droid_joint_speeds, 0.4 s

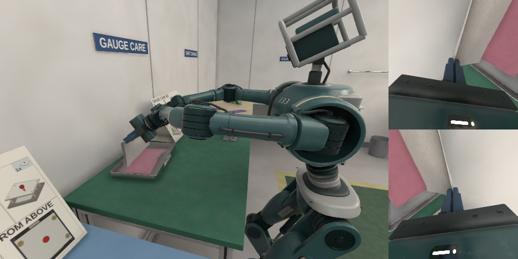R joints 92 22 -98 64 -126 43 -36, 749 -118 1009, 80 11 -59, 58 8 81, 2. L joints 96 16 -105 69 -134 60 -10, 721 107 1013, 81 13 -58, -57 -8 -82, 2. Torso joints 376. Base. Camera 227 753 1324, 27 -90 -33, -96 -29 -1

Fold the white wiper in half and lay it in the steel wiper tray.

[-0.20, -0.15, -0.01, -0.31, -0.17, -0.24, 0.06, 1.00, -0.20, -0.09, -0.05, -0.25, -0.22, -0.22, 0.11, 1.00, 0.000, 0.000, 0.000, 0.000]
